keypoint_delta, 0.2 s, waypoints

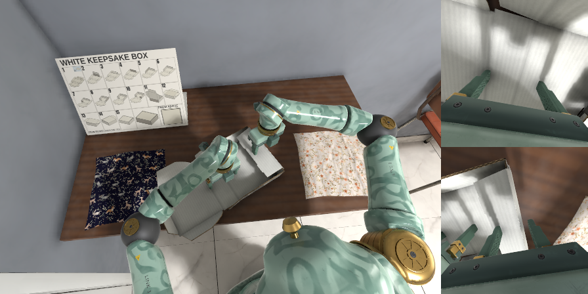R 134 692 394, -1 100 -1, 86 1 52, 54. L -10 749 300, -1 100 2, 85 0 53, 96. Base. Camera 764, -2 87 50, 100 2 0

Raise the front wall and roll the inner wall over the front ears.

R497520501510501502494499494 L500514501502500500494498496 B500500500
